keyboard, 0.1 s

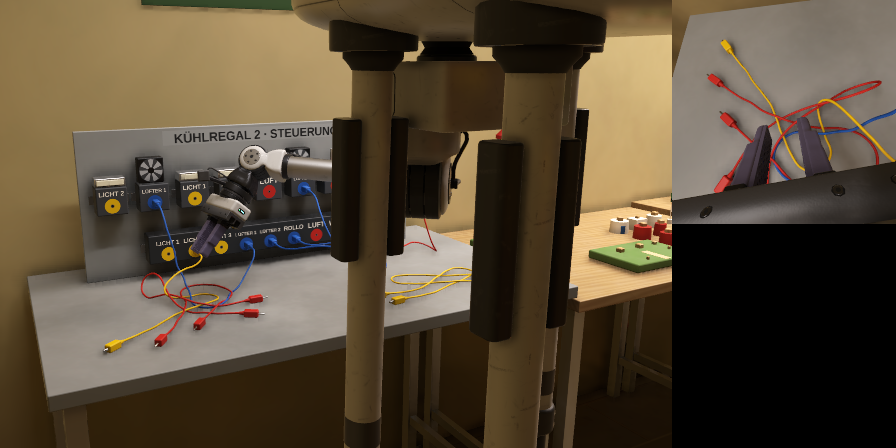R -288 383 1351, -50 76 -42, -63 1 77, 28. Base. Camera 508, 0 24 97, 100 0 0

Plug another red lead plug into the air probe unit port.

> d4 f2 s13 q6 j1
